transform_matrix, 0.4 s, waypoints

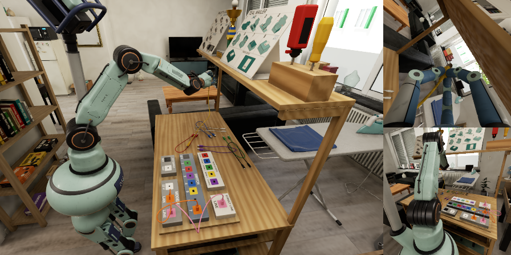R 666 384 1285, 65 76 -1, 66 -56 49, 5, tips 0 -13 145, 5 3 143, -10 6 145. Base. Camera 353 -734 1580, 14 85 -50, 99 -16 0
matrix: -0.372 0.661 0.651 0.666 0.326 -0.564 0.759 0.384 0.869 0.495 -0.006 1.285; gripper: 0.005; thumb: 0.000 -0.013 0.145; index: 0.005 0.003 0.143; middle: -0.010 0.006 0.145
base: 0.000 0.000 0.000

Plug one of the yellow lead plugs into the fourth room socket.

matrix: -0.355 0.626 0.694 0.747 0.344 -0.603 0.720 0.344 0.869 0.495 -0.001 1.273; gripper: 0.000; thumb: -0.001 0.002 0.137; index: 0.000 0.000 0.140; middle: 0.006 -0.011 0.131
